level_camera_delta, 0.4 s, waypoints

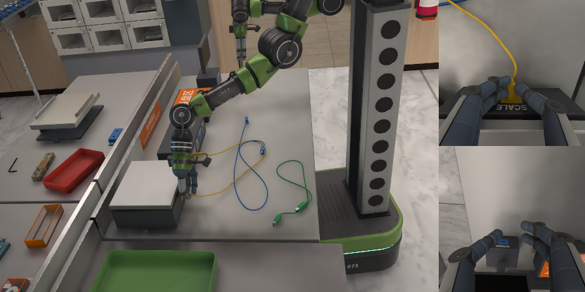R -8 713 1734, -8 100 -1, 3 0 -100, 29, tips 0 -24 145, 12 23 146, -12 23 146. L -210 820 979, -1 100 0, -22 0 -98, 5, tips 0 11 144, 12 -10 146, -12 -11 146. Base. Camera 866, -8 56 82, 99 14 0

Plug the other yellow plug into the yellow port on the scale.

R499500500500500500501t500500500i500500501m500500501 L504500500500500501495t500488495i500511495m500510496 B500500499
